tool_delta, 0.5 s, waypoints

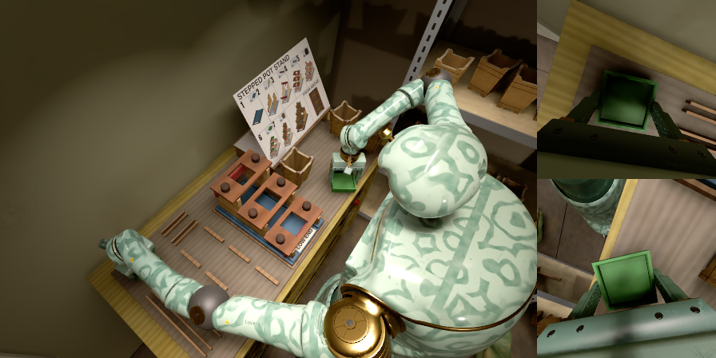R 257 891 613, 0 99 -12, -100 0 3, 85. L -441 903 307, -22 97 13, 49 0 87, 85. Base. Camera 1739, -2 82 57, 100 3 0

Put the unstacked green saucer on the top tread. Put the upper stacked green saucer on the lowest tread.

R525515436502499485490 L485504425500500501490 B500500500
